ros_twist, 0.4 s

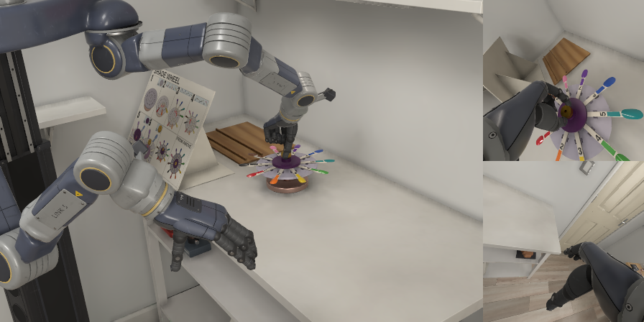R 568 -68 1009, 1 13 -99, 77 63 9, 96, tips 15 -12 123, 21 106 124, 4 106 125, -13 107 122, -28 104 102. L 301 559 900, 0 0 -100, 89 -46 0, 5, tips 4 -33 125, 28 -62 126, 7 -44 70, -10 -42 62, -22 -41 56. Base. Camera 1067 -600 1496, -57 71 -41, 80 60 -7

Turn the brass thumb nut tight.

right_twist: {linear: {x: 0.000, y: 0.000, z: 0.000}, angular: {x: 0.00, y: 0.00, z: 0.00}}
right_gripper: {position: 0.096}
right_thumb: {thumb_x: 0.000, thumb_y: 0.000, thumb_z: 0.000}
right_index: {index_x: 0.000, index_y: 0.000, index_z: 0.000}
right_middle: {middle_x: 0.000, middle_y: 0.000, middle_z: 0.000}
right_ring: {ring_x: 0.000, ring_y: 0.000, ring_z: 0.000}
right_little: {little_x: 0.000, little_y: 0.000, little_z: 0.000}
left_twist: {linear: {x: 0.000, y: 0.000, z: 0.000}, angular: {x: 0.00, y: 0.00, z: 0.00}}
left_gripper: {position: 0.008}
left_thumb: {thumb_x: -0.018, thumb_y: 0.036, thumb_z: 0.005}
left_index: {index_x: 0.014, index_y: -0.036, index_z: 0.009}
left_middle: {middle_x: 0.000, middle_y: 0.000, middle_z: 0.000}
left_ring: {ring_x: 0.000, ring_y: 0.000, ring_z: 0.000}
left_little: {little_x: 0.000, little_y: 0.000, little_z: 0.000}
cmd_vel: {linear: {x: 0.000, y: 0.000}, angular: {z: 0.000}}
